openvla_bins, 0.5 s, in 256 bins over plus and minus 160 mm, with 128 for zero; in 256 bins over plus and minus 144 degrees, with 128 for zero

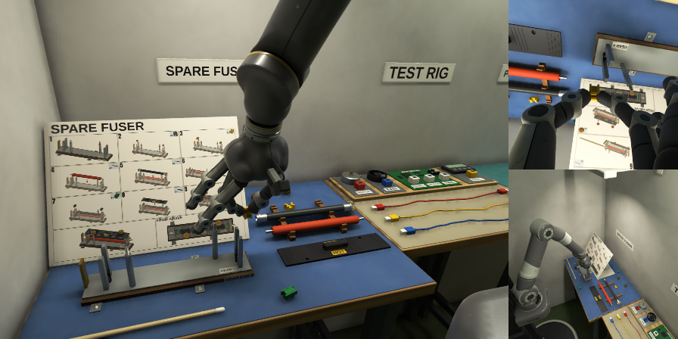R -14 74 607, -15 76 63, -93 12 -35, 7, tips 0 -16 175, 30 106 171, 0 15 178, -30 106 170. Camera 440, 3 -92 -39

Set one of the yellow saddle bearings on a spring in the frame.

117 146 114 128 132 130 0 128 128 128 128 128 128 128 129 128 128 128 128
